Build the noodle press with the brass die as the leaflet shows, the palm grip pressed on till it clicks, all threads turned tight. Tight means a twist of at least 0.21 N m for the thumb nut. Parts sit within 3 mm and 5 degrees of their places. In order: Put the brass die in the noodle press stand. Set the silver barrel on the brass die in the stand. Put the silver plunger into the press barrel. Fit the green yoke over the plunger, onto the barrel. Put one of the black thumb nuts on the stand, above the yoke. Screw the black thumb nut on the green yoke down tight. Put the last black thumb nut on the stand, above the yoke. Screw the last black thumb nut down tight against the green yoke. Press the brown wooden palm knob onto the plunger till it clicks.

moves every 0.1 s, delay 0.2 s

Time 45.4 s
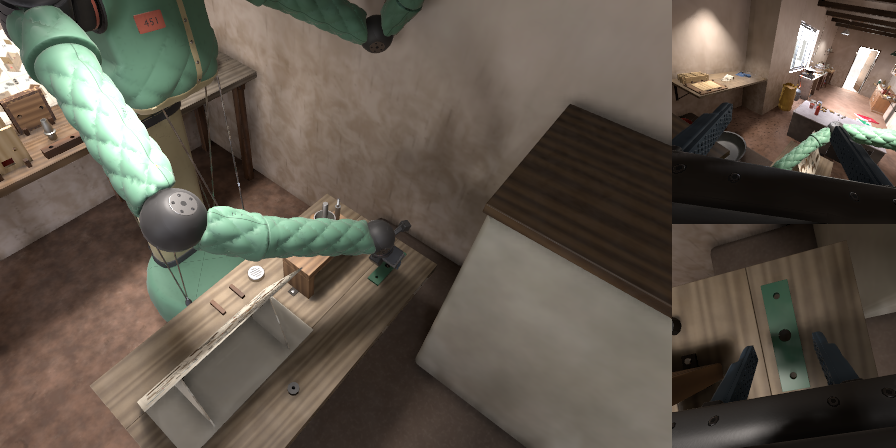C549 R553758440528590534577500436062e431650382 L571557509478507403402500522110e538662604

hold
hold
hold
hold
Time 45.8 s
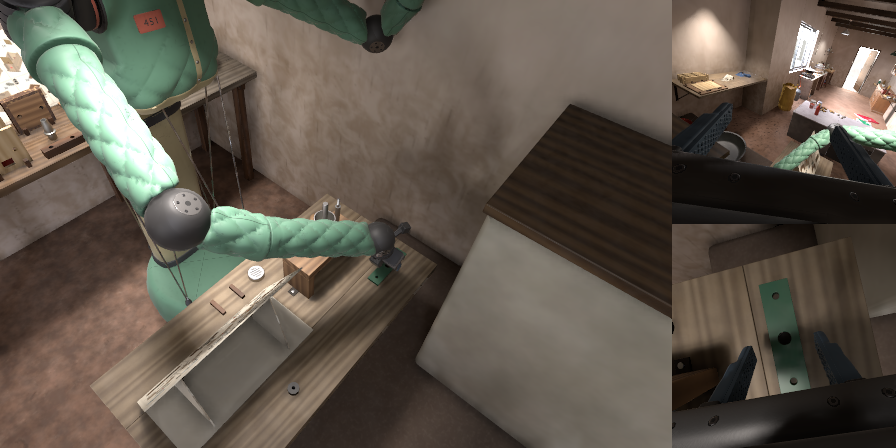C549 R553760441528590534577500436065e431651384 L571557509478507403402501522110e538662604

R501504502
R502511505
R503515507501500500500
R503515505
R502512505
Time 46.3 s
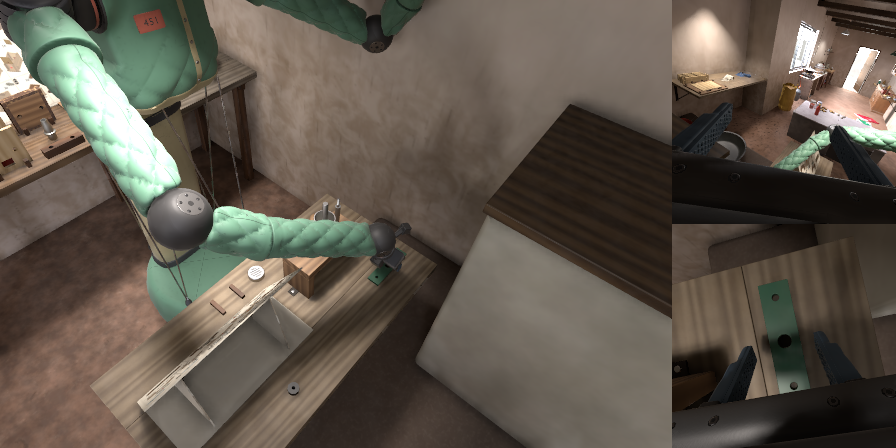C549 R554763442528590534577500436065e432653385 L571557509478507403402500522110e538662604

R502508504
R500503502
hold
hold
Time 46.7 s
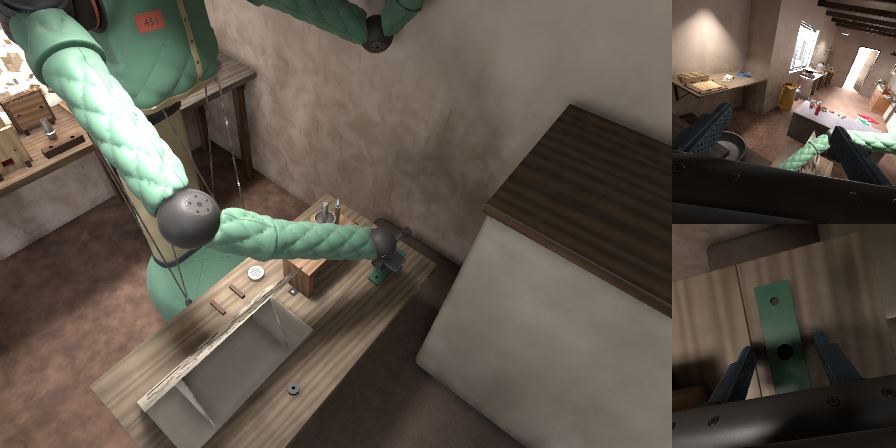C549 R556769444528590534577501436065e434658390 L571557509478507403402500522110e538662604

hold
R499498500500500500460
R499498500500500500460
R499498500500500500460
R499498500500500500460
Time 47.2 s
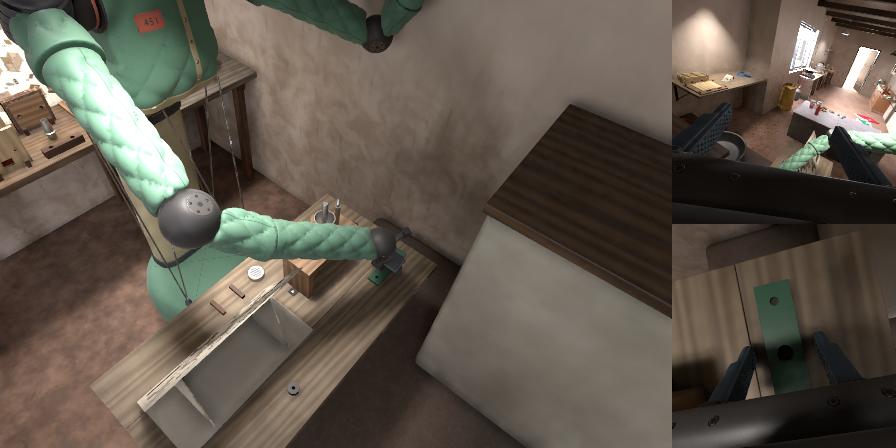C549 R556769444528590534577501436065e434658390 L571557509478507403402500522110e538662604

R499498500500500499490
R498498500500500499490
R498497500500500500490
R498489499
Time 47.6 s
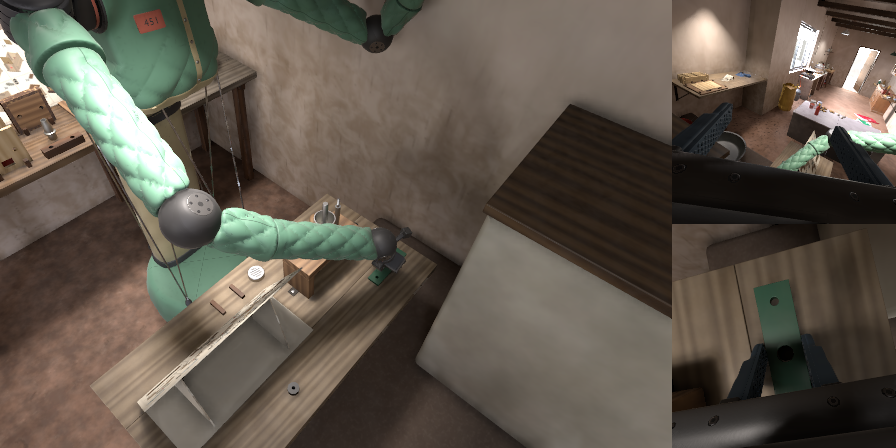C549 R556769444528590535577500436040e434658390 L571557509478507403402500522110e538662604

R496479498
R490466494e498481487
R483457490
R478451486
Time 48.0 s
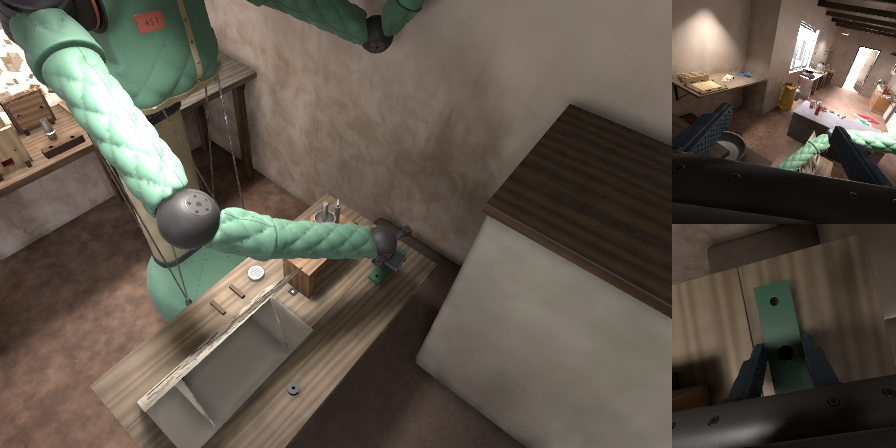C549 R556766444528590534577501436040e433656388 L571557509478507403402500522110e538662604

R474452484
R473452483
R473452483
R473452484
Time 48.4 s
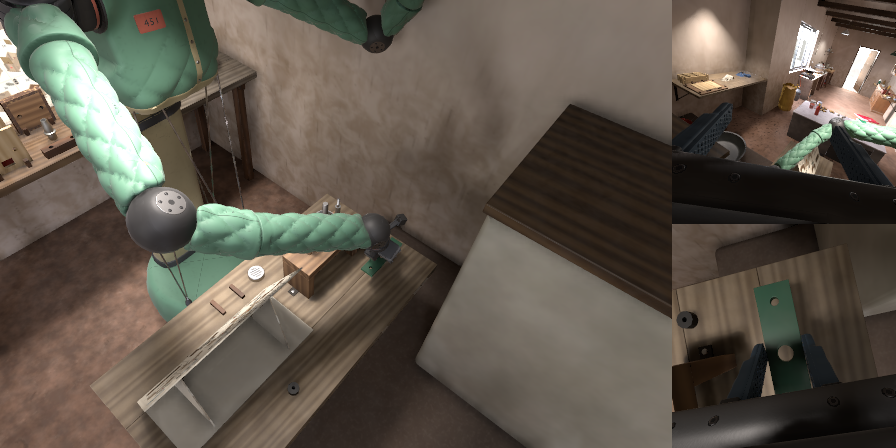C549 R547748439528590534577500436040e426643375 L571557509478507403402501522110e538662604

R472452483e478474478
R472451483e477473479
R472451484e477474481
R471452486
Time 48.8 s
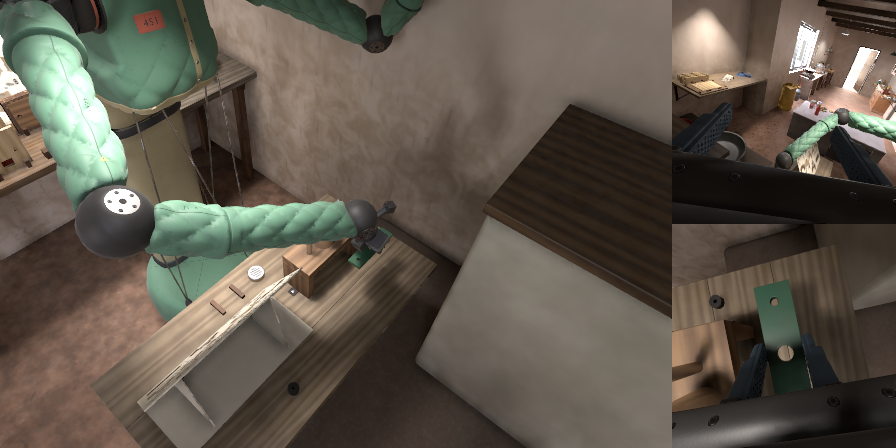C549 R536729432528590534577500436040e414630364 L571557509478507403402500522110e538663604

R470452486
R470452488
R469454491499500500500
R472462497
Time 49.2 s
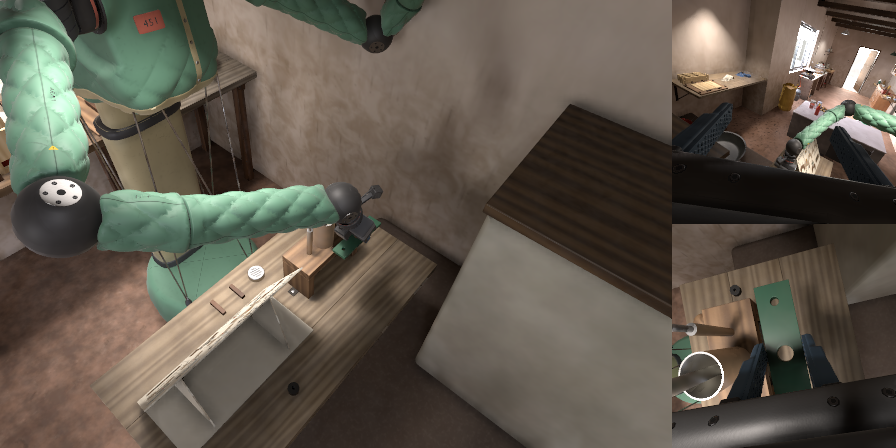C549 R525710426528590534577500436040e401618355 L571557509478507403402500522110e538663604

R476471503e487486494
R481482508e495493498
R486490511e502498501
R490497512e505502502
